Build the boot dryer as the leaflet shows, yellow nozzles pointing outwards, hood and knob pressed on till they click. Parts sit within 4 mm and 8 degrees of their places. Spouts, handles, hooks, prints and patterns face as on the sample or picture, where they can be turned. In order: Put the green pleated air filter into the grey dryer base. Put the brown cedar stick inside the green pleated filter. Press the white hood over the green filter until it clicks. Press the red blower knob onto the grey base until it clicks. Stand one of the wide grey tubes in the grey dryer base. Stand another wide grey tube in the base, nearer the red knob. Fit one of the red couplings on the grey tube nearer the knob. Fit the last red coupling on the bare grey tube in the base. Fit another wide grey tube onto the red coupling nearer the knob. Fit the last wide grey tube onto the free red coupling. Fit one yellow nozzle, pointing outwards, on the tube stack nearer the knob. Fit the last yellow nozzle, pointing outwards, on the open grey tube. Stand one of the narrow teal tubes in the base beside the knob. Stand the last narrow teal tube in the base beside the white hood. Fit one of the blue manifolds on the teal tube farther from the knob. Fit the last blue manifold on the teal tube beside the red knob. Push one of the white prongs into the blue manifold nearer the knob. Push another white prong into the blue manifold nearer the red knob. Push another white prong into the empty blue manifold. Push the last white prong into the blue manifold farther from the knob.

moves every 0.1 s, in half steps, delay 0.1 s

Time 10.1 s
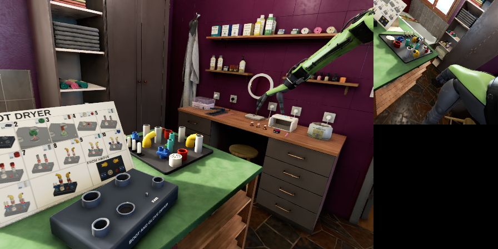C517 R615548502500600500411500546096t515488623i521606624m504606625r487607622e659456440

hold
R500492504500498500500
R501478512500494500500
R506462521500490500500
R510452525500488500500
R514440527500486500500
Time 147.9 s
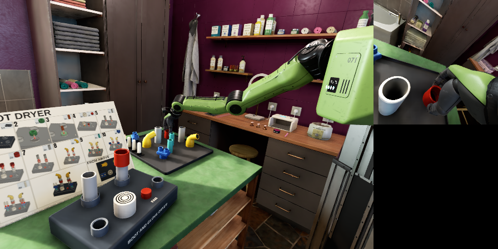C517 R485596524500600500460500592040t515518625i524572625m506572625r490540566e564537474

Rt502531492i499488497m499486496r500500497
R501496498t502524494i499490497m499489496
R501482498500504500500t502524494i499488497m499487496r500500497
R500466500500506500500t502524494i499487497m500486496r500500497
R497448496500508500500t502525493
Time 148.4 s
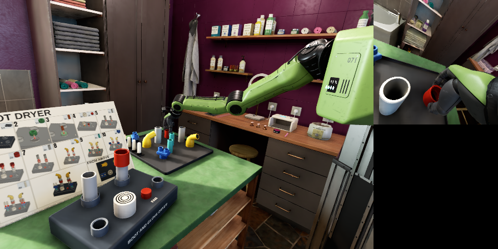C517 R485595524500600500461500592036t515520624i524571625m506572625r490540563e564537475

R495436488500508500500t502526493r500500497
R486426473500502500500t502527492
R482422460500494500500t502528492i498487497m499486495r500501497
R480420450501490498500
R480422446498488499500t503528492i498486497m500485495r500501498
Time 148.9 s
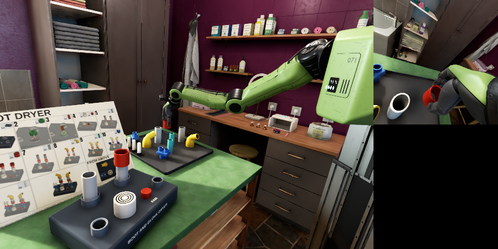C517 R483578519500600500463500593036t515521624i524571625m506572625r490540558e564536476

R483422443500488500500t503529491i498486496r500501499
R486424442500486500500t503531490i498485496m500484494r500501499
R490424444500486500500t503533490i498484496m499483494r500501499
R492428445500486500500r500501499
R493440454500488500500
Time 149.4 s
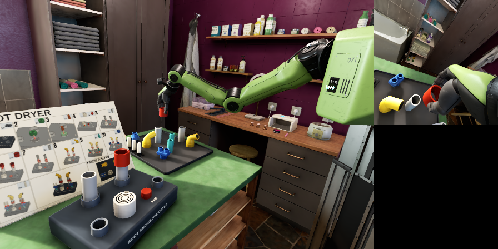C517 R479557504500600500453500588036t515521624i524571625m507572625r490542556e560534473

R495454464500490500500
R498476481
R499492493
hold
hold
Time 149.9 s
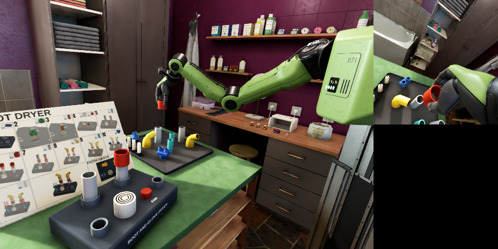C517 R478547497499600500446499584036t515521624i524571625m506572625r490543556e558533471

hold
B500500502
B500500511
B500500529
R497498496500500500500 B500500546
B500500554
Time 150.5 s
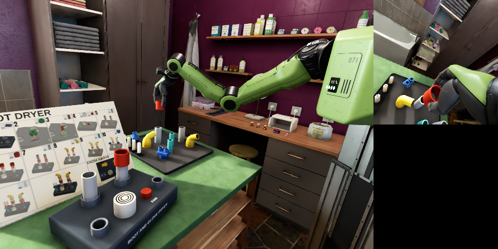C517 R474548491499600500444500583036t515521624i524571625m506572625r490543556e555533468

R498500495 B500500550
B500500536
R503500504 B500500516
R504498506 B500500503
B500500500
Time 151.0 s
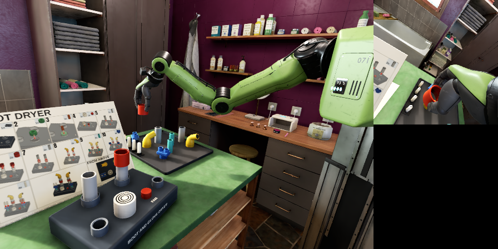C517 R460548465499600500432500573036t515521624i524571625m506572625r490543556e544533455

R500500500 B500500502
B500500505
B500500507
B500500509
B500500510
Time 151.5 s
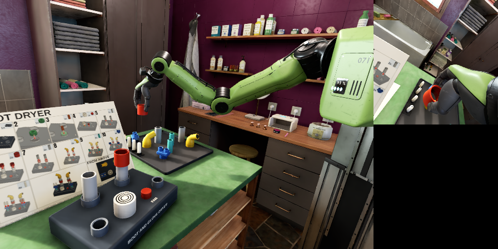C517 R460548464499600500431500573036t515521624i524571625m506572625r490543556e543533454

B500500512
B500500513
B500500514
B500500514
B500500515
